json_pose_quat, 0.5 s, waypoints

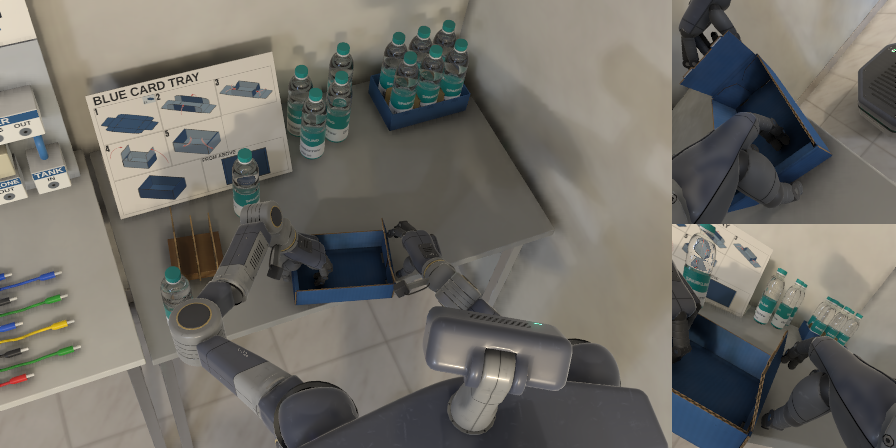R 548 -77 76, 40 21 -89, 91 0 41, 72, tips 15 3 126, 22 92 126, 6 90 125, -10 40 62, -21 40 56. L 553 131 21, 1 12 -99, 12 99 12, 52, tips 15 -14 124, 24 -80 125, 6 -80 125, -10 -40 66, -21 -39 59. Base. Camera -326 345 1635, 52 -16 -84, -20 -98 7
{"right": {"position": [0.548, -0.077, 0.076], "rotation": [0.073, 0.672, 0.703, 0.222], "gripper": 0.072, "thumb": [0.015, 0.003, 0.126], "index": [0.022, 0.092, 0.126], "middle": [0.006, 0.090, 0.125], "ring": [-0.010, 0.040, 0.062], "little": [-0.021, 0.040, 0.056]}, "left": {"position": [0.553, 0.131, 0.021], "rotation": [0.002, 0.061, 0.996, 0.060], "gripper": 0.052, "thumb": [0.015, -0.014, 0.124], "index": [0.024, -0.080, 0.125], "middle": [0.006, -0.080, 0.125], "ring": [-0.010, -0.040, 0.066], "little": [-0.021, -0.039, 0.059]}, "base": [0.000, 0.000, 0.000]}

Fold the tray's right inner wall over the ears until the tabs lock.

{"right": {"position": [0.546, -0.057, 0.076], "rotation": [0.097, 0.545, 0.817, 0.163], "gripper": 0.081, "thumb": [0.015, -0.001, 0.124], "index": [0.024, 0.096, 0.126], "middle": [0.006, 0.095, 0.125], "ring": [-0.010, 0.039, 0.064], "little": [-0.021, 0.040, 0.059]}, "left": {"position": [0.554, 0.134, 0.015], "rotation": [0.004, 0.060, 0.996, 0.067], "thumb": [0.015, -0.013, 0.125], "index": [0.023, -0.082, 0.125]}}
